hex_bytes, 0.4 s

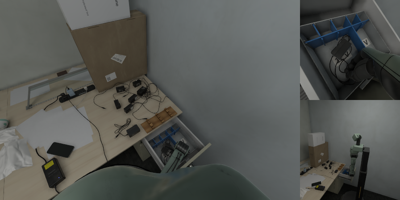R 159 990 244, -27 86 -43, 46 51 73, 0, tips 19 50 149, 31 59 150, 8 60 151, -14 51 68. Base. Head -39 50. Camera 1040, 0 77 64, 100 0 0

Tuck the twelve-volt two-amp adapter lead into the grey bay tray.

7FD898873800800800EBD7FB6F582081E8EC81A8078E981C7FF7FD85C800800800800800
